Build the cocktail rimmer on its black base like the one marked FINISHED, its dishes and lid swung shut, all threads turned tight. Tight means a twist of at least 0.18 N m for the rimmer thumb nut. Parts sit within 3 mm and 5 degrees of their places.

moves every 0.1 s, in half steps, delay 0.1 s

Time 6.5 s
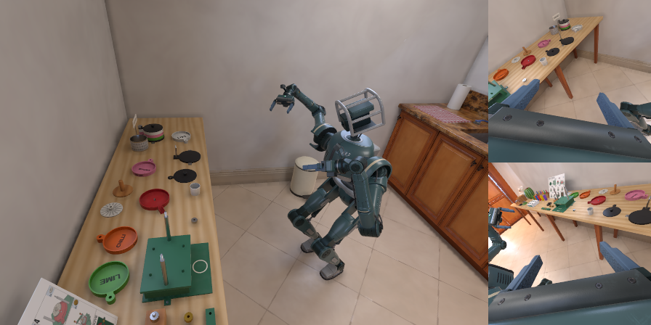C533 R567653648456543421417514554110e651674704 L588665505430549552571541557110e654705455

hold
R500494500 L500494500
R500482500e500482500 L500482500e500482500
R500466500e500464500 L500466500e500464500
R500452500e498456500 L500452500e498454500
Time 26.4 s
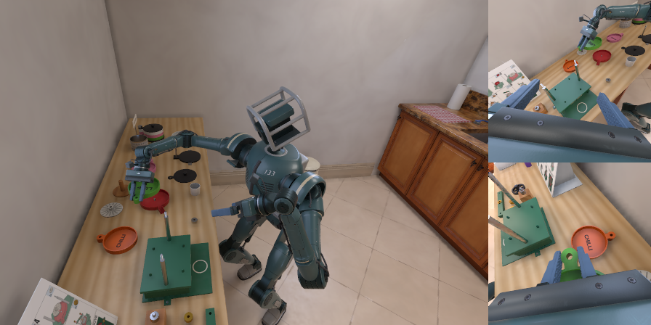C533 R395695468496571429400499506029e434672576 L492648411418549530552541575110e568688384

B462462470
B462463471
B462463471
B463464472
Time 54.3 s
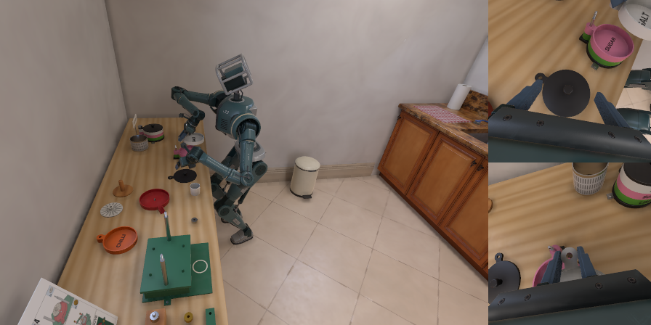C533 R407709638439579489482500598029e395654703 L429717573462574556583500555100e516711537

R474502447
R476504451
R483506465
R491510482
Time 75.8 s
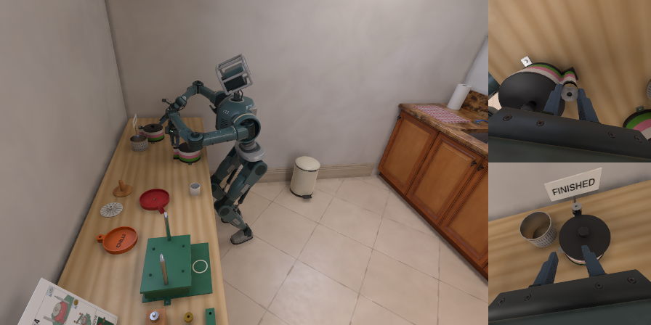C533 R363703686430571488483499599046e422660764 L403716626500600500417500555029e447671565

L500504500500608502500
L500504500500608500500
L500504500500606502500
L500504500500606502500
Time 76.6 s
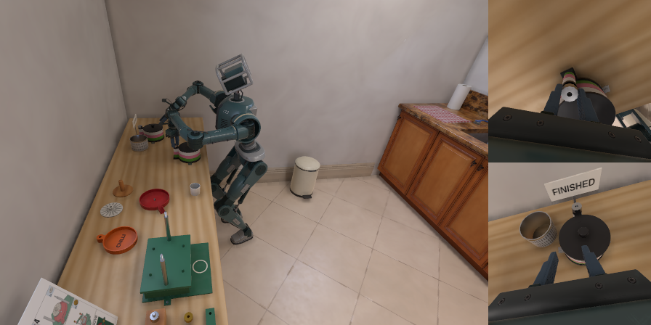C533 R363703686430571488483499599046e422660764 L403716626500600500556500583029e447669565

L500504498498606502500
L500504498498606500500
L500504498498606500500
L500504498498608502500
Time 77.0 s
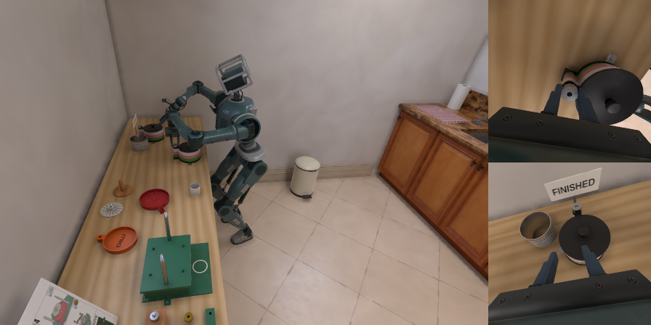C533 R363703686430571488483499599046e422660764 L403716626500600500598500520029e447668565

L500504498498606502500
L500504498498606502500
L498504498498606502500
L498504498498608502500
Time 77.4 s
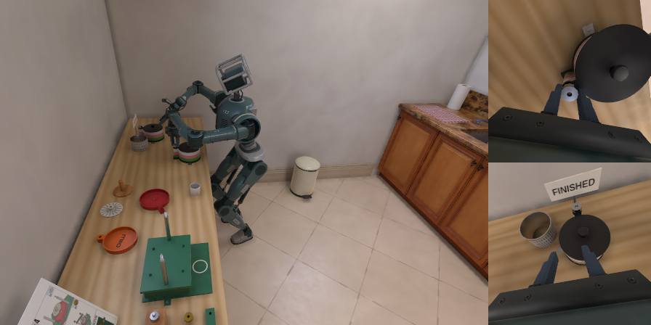C533 R363703686430571488483499599046e422660764 L403717626500600500583500444029e447667565

L498504498500606502500
L498504498500606502500
L498504498500606502500
L498504498500608502500
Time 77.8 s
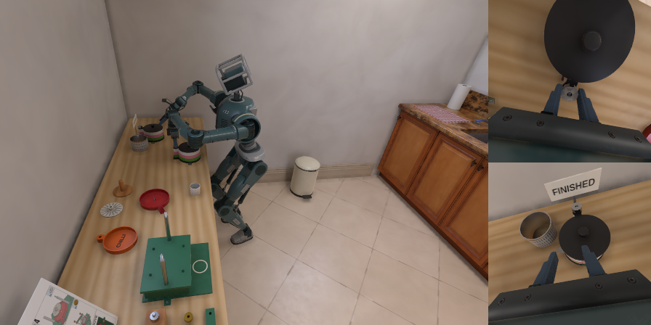C533 R363703686430571488483499599046e422660764 L403717626500600500529500404029e447667565

L498504500498608502500
L498504500498602502500
L498502500500586500500
L498502500500564500500
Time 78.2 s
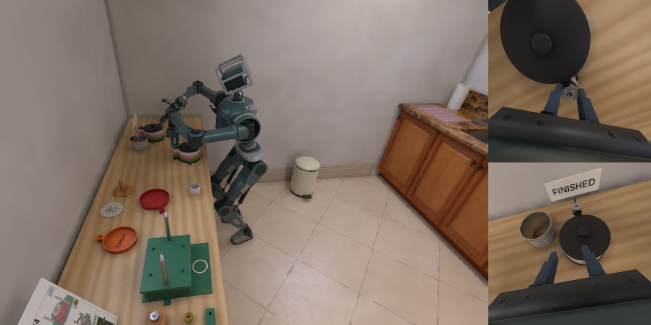C533 R363703686430571488483499599046e422660764 L403717626500600500446500416029e447666565

L498502500500536502500
hold
hold
L498502500500486500512
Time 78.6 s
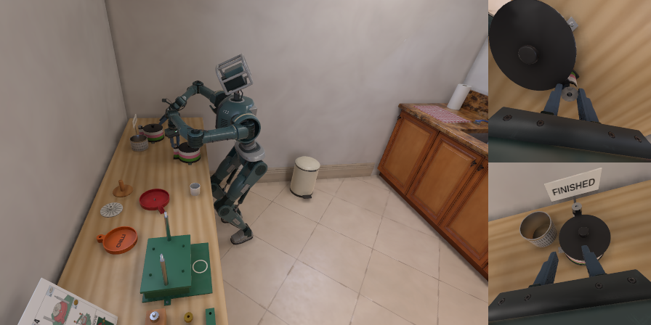C533 R363703686430571488483499599046e422660764 L403717626500600500429500429029e447666564

L498502500500468500500
L498502500500436500500
L500500500500408500500
L502500500500396500500
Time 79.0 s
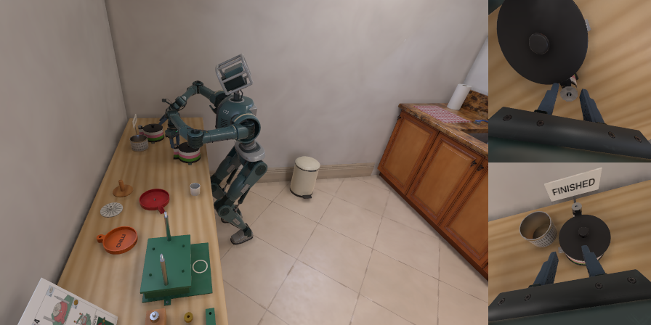C533 R363703686430571488483499599046e422660764 L403717626500600500458500409041e447666565

L500500500500392500500
L500500500500392498500
L500498500502394498500
L500498500502394500500
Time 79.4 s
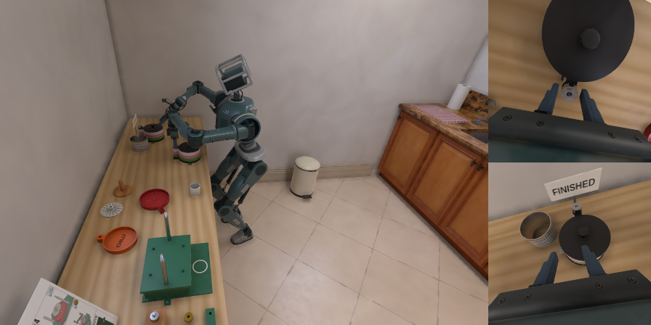C533 R363703686430571488483499599046e422660764 L403717626500600499526499404041e447666565

L500500500500392500500
L500500500500392500500
L500500500500392500500e502510498
L500498500502392500500
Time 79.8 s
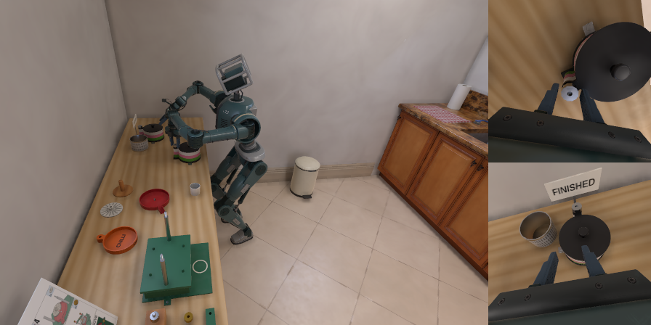C533 R363703686430571488483499599046e422660764 L403717626499600499592500461041e447667565

L500500502502392498500
L500500500500392498500
L500500500500392500500
L500498500500392500500
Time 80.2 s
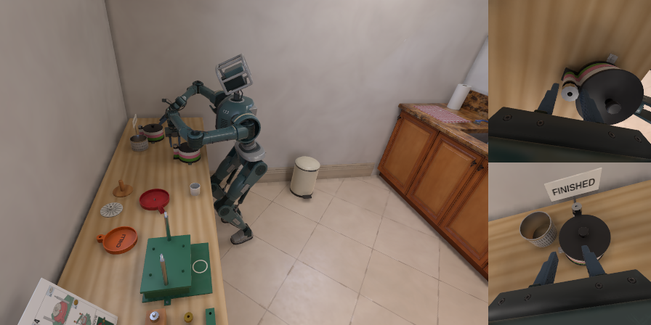C533 R363703686430571488483499599046e422660764 L403717626500600500592500540041e447668565

L500498500502394500500
L500500500502394500500
L500500500500392498500
L500500500500392498500
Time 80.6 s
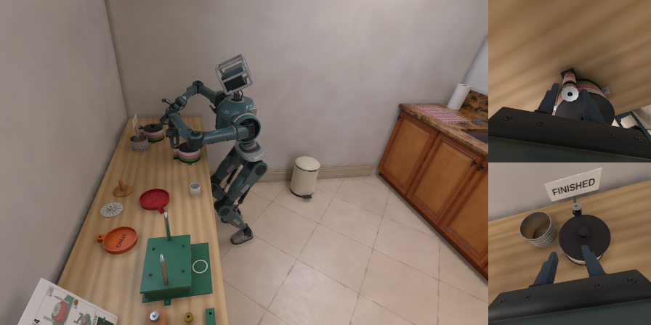C533 R363703686430571488483499599046e422660764 L403716626499600500535500594041e447669565

L500500500500392498500
L500500500500392500500
L500500500500392500500
L500500500502392500500
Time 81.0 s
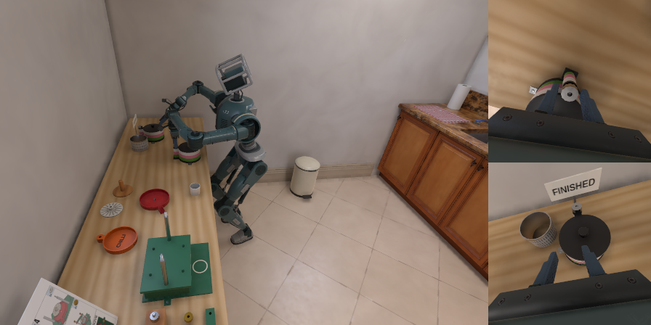C533 R363703686430571488483499599046e422660764 L403716626500600500456500590041e447669565

L500498500502392500500
L500498500500392498500
L500498500500396498460
L500500500500422500500
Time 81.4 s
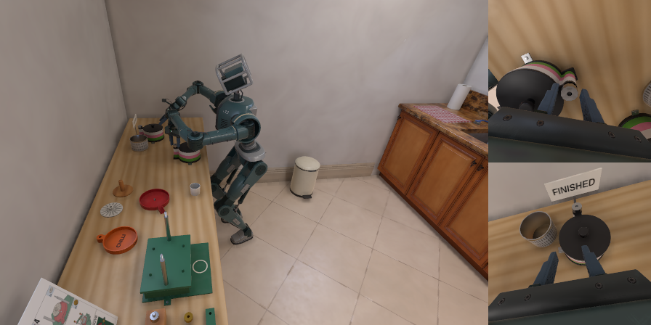C533 R363703686430571488483499599046e422660764 L403716626500600500405500531041e447670565

L500500500500458500500
L500500500500502500500
L500500500500540500500
L500500500500574500500
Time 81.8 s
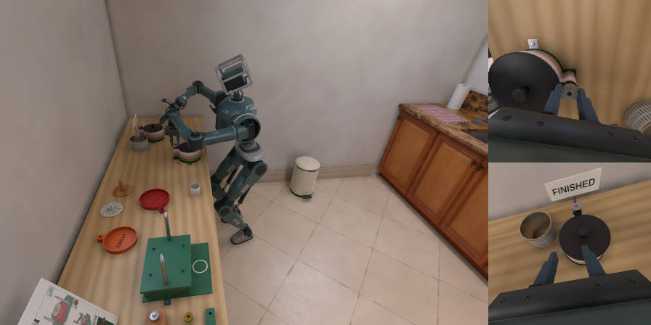C533 R363703686430571488483499599046e422660764 L403716626500600500401500512029e447670565

L500500500500594500500
L500500500500604502500
L500500500500606502500
L500500500500604502500
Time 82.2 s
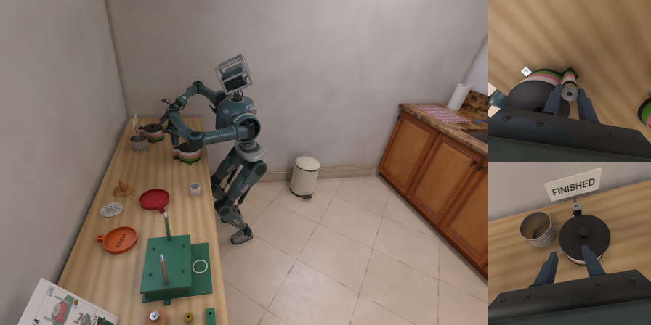C533 R363703686430571488483499599046e422660764 L403716626500600500432500573029e447669565

L500500500500604502500
L500500500500606502500
L500500500500606502500
L500500500500604502500
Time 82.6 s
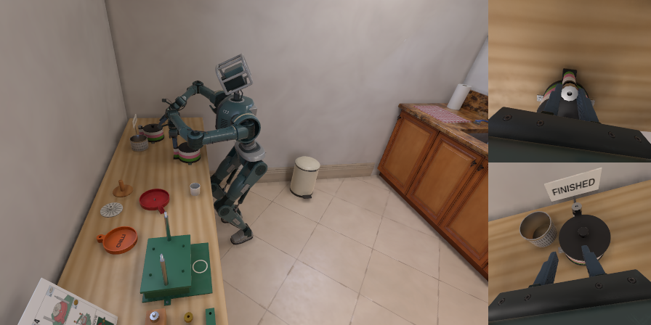C533 R363703686430571488483499599046e422660764 L403716626500600500503500600029e447668565

L500500498500604502500
L500500498498604500500
L500500498498606500500
L500500498498604502500
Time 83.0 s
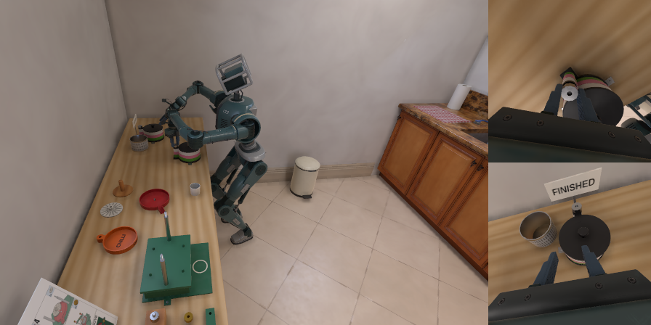C533 R363703686430571488483499599046e422660764 L403716626500600500573500569029e447668565

L500500498498604502500
L500500498498604502500
L500500498498606502500
L500500498500604502500
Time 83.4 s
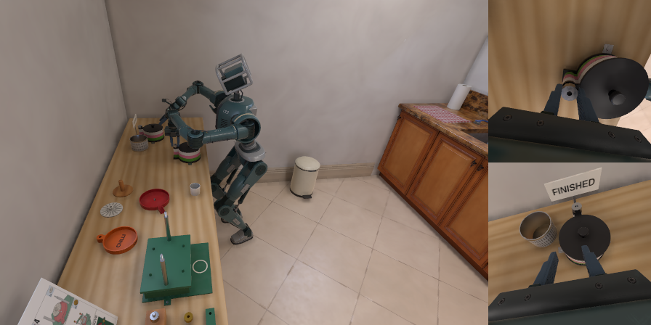C533 R363703686430571488483499599046e422660764 L403716626500600500600500507029e447667565

L500500498500604502500
L500500498498604502500
L498500498498606502500
L498500498498606502500
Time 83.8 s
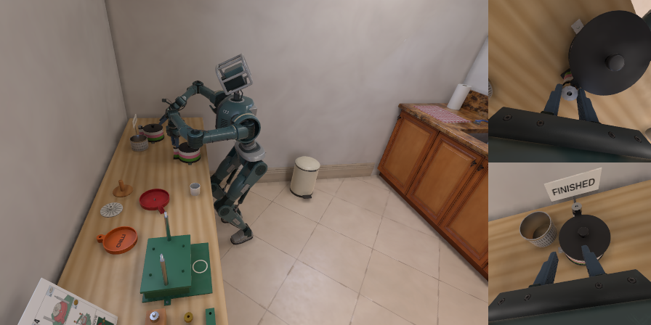C533 R363703686430571488483499599046e422660764 L403716626500600500576500435029e447667565

L498500498500604502500
L498500498500604502500
L498500498500604502500
L498500500500604502500
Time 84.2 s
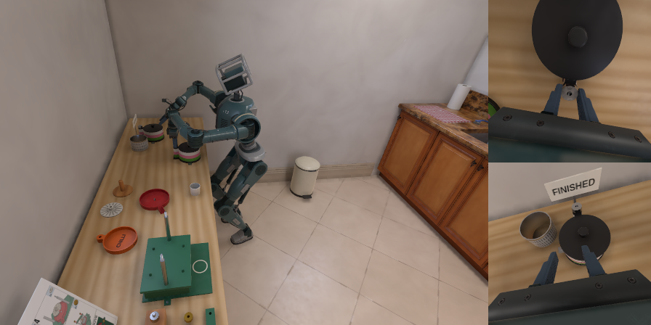C533 R363703686430571488483499599046e422660764 L403716626500600500498500400029e447666565

L498500500498602502500
L498500500498584502500
L498500500500564500500
L500500500500536500500
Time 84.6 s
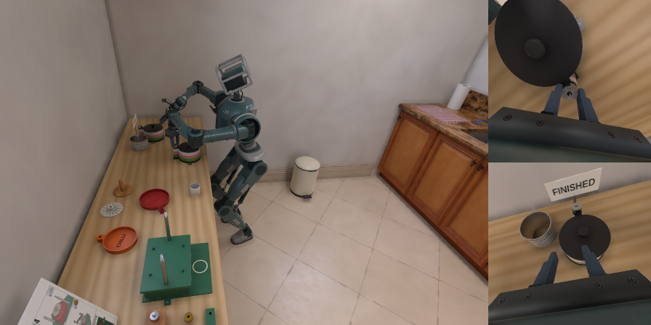C533 R363703686430571488483499599046e422660764 L403716626500600500440500420029e447666565

hold
hold
L498500500500486500512
L498500500500466500500
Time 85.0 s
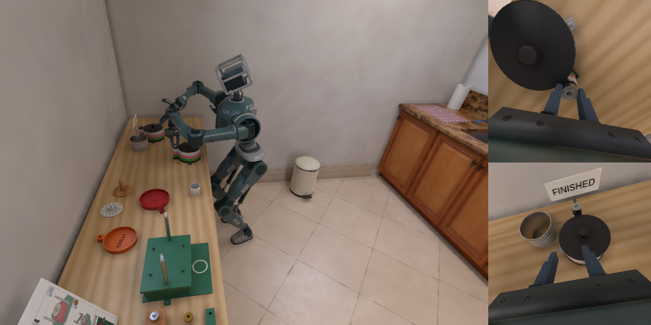C533 R363703686430571488483499599046e422660764 L403716626500600500429500430029e447666565

L500500500500436500500
L502500500500408500500
L500500500500394500500
L500500500500392500500
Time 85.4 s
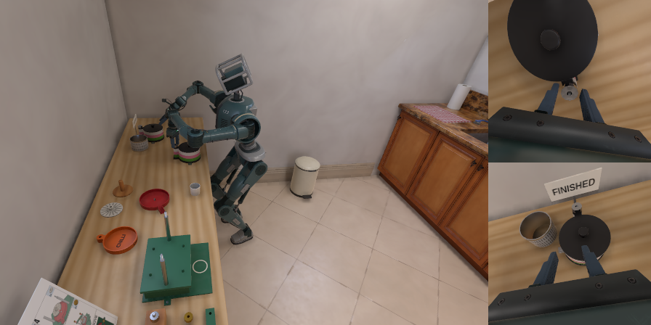C533 R363703686430571488483499599046e422660764 L403716626500600500476500403041e447666565

L500500500502394498500
L500500500502394498500e500508500
L500500500500392500500
L500502500500392500500
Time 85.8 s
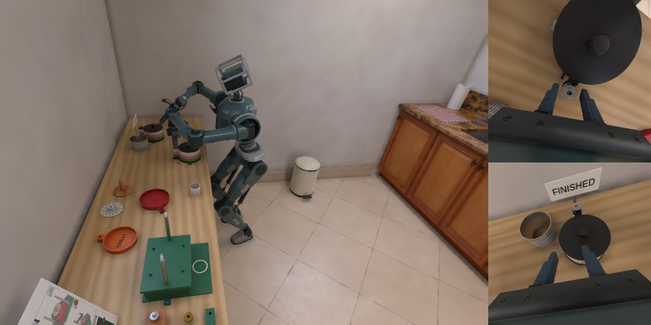C533 R363703686430571488483499599046e422660764 L403716626500600500544500410041e447666565

L500500500502392500500
L500500500502392500500
L500500500500394498500
L500500500500392498500
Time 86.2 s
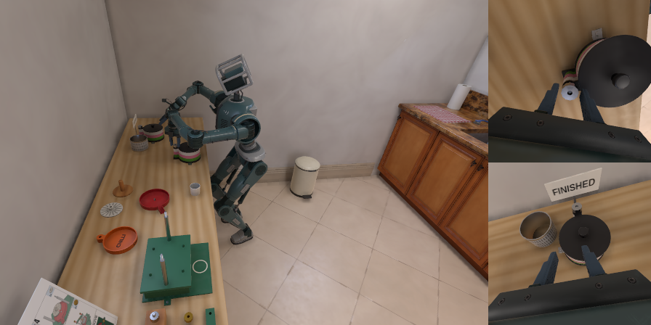C533 R363703686430571488483499599046e422660764 L403716626499600500598501479041e447667564

L500500500502392500500
L500500500502392500500
L500500500500392500500
L500500500500392498500e500512502
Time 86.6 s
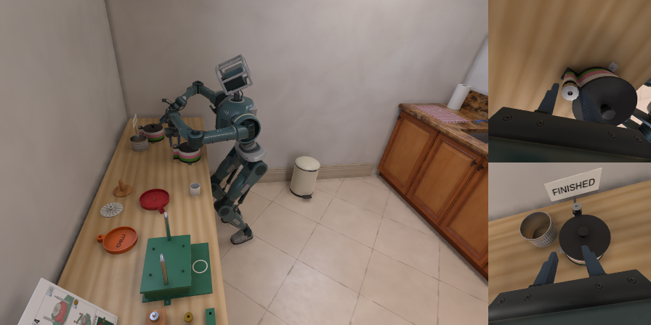C533 R363703686430571488483499599046e422660764 L403716626500600500582500557041e447667564

L500500500500392498500
L500500500500392500500
L500502500500392500500
L500500500502392500500
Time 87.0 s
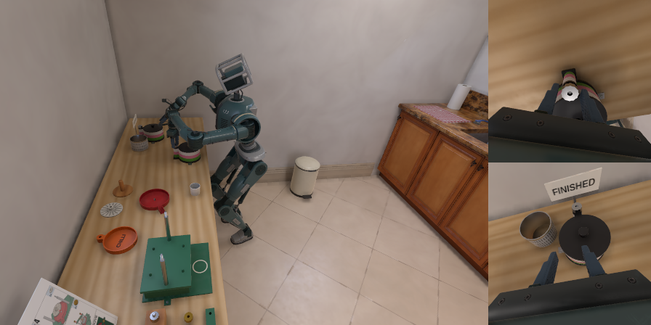C533 R363703686430571488483499599046e422660764 L403716626500600500516500599041e447669565

L500500500502392500500
L500500500500392498500
L500500500500392498500
L500500500500392498500
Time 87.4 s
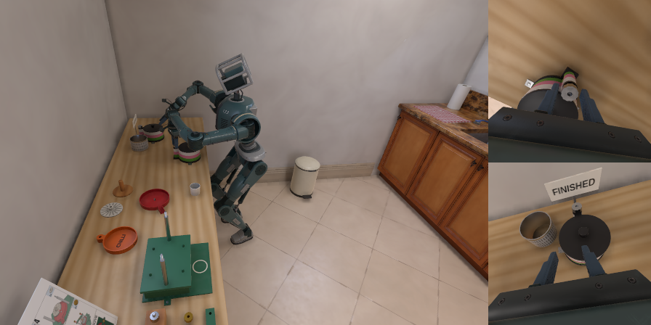C533 R363703686430571488483499599046e422660764 L403716626500600500448500585041e447670565

L500500500500394500500
L500500500500398500460
L502500500500422500500
L500500500500456500500
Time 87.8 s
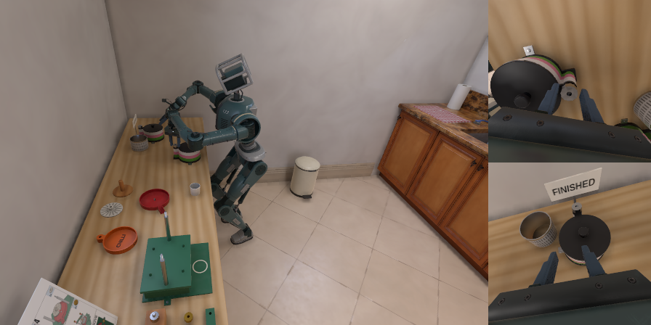C533 R363703686430571488483499599046e422660764 L403716626500600500401500516035e447671565

L500500500500502500500
L500500500500542500500
L500500500500574500500
L500500500500594500500
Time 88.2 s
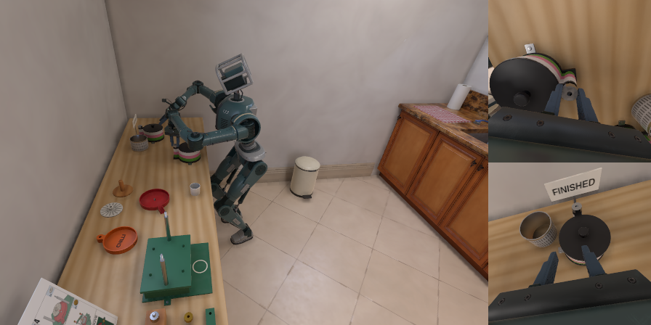C533 R363703686430571488483499599046e422660764 L403716626499600500403500526027e447671565

L500500500500602500500
L500500500500604500500
L500500500500604502500
L500500500500604502500
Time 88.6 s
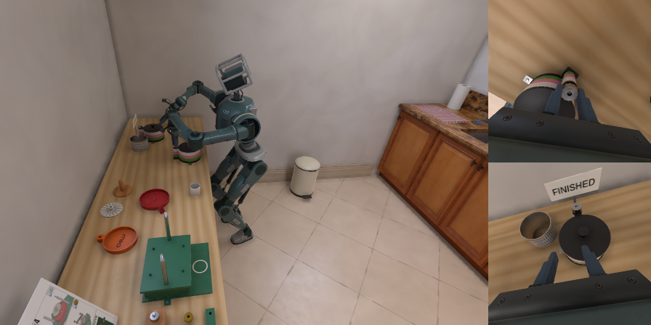C533 R363703686430571488483499599046e422660764 L403716626500600500440500580027e447670565

L500500500500604502500
L500500500500606502500
L500500500500604502500
L500500498500604502500
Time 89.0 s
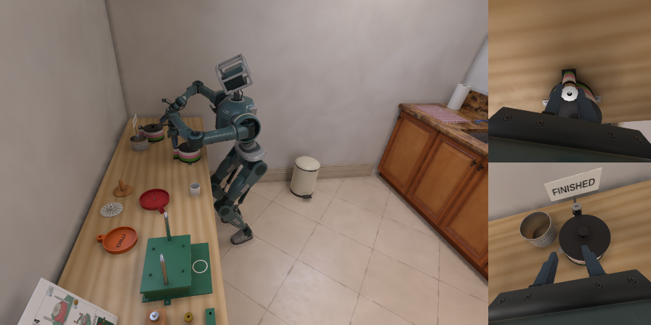C533 R363703686430571488483499599046e422660764 L403716626500600500524500597027e447669565

L500500498498604502500
L500500498498604502500
L500500498500604502500
L500500498500604502500
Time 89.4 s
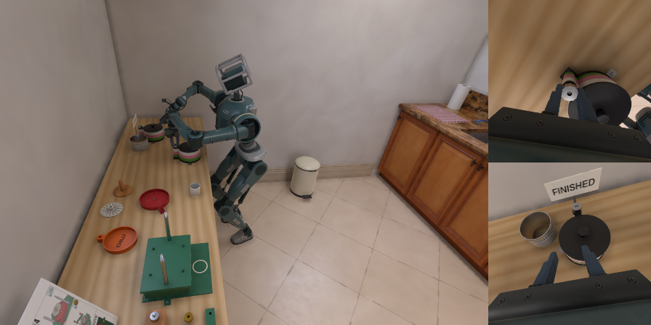C533 R363703686430571488483499599046e422660764 L403716626500600500585500553027e447668565

L500500498498604502500
L500500498498606502500
L500500498500604504500
L500500498500604504500
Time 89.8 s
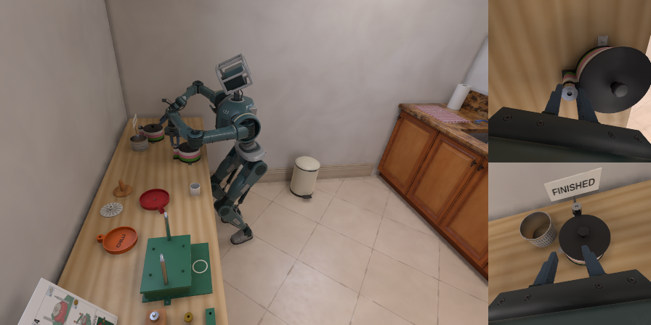C533 R363703686430571488483499599046e422660764 L403716626501600500597499478027e446667565

L498500498500604502500
L498500498500604502500
L498500498500604502500
L498500498500604502500
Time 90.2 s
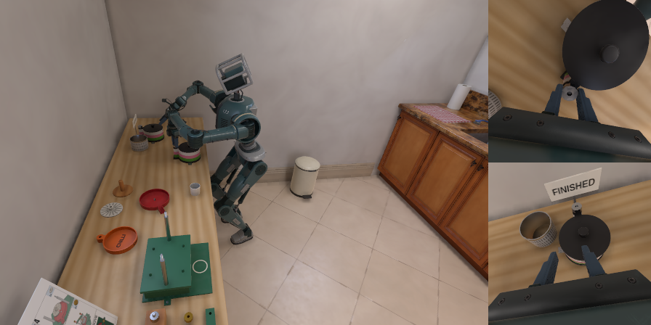C533 R363703686430571488483499599046e422660764 L403717626501600500554500416027e447667565

L498500498500604504500
L498500498500604504500
L498500500500606502500
L498500500500602502500
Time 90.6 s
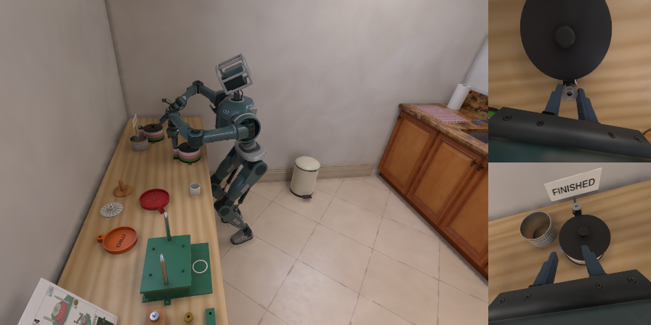C533 R363703686430571488483499599046e422660764 L403717626500600500479500402027e447666565

L498500500500584502500
L498500500500562502500
L498500500500534502500
hold
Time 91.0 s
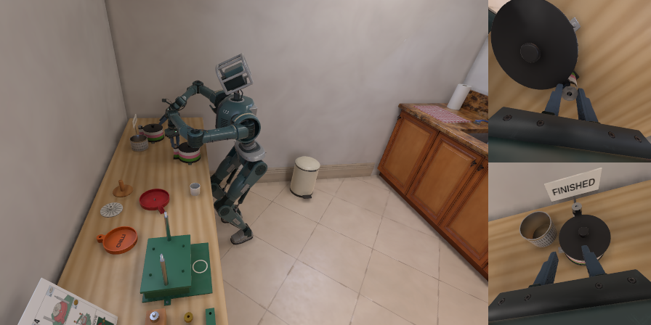C533 R363703686430571488483499599046e422660764 L403717626501600500430500429027e447666565

hold
L498500500500486502514
L498500500500468502500
L498500500500436502500
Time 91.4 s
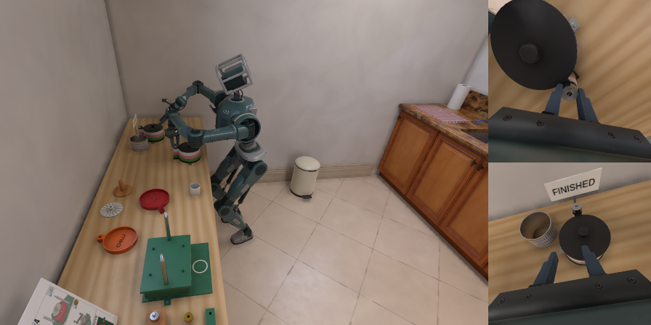C533 R363703686430571488483499599046e422660764 L403717626500600500434500425031e447666565

L500500500500406500500
L502500500500394500500
L502500500500390500500
L500500500502390498500
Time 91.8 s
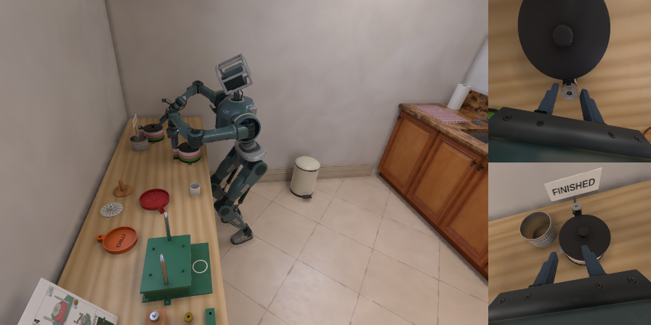C533 R363703686430571488483499599046e422660764 L403717626499600499496499400041e447666565

L500500500502390498500
L500500500500390500500
L500500500500392500500
L500500500502392500500e500510500
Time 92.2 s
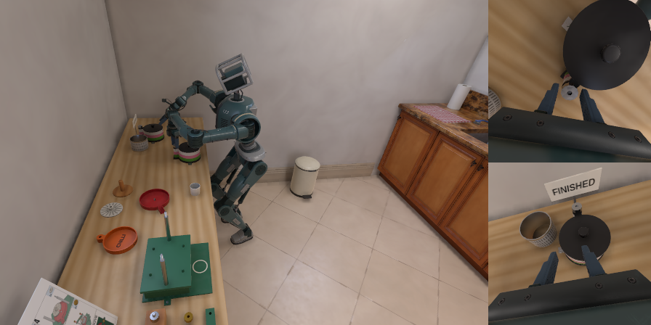C533 R363703686430571488483499599046e422660764 L403717626500600499571500429041e447666565

L500500500502390500500
L500502500500390498500
L500500500500392498500
L500500500500390500500
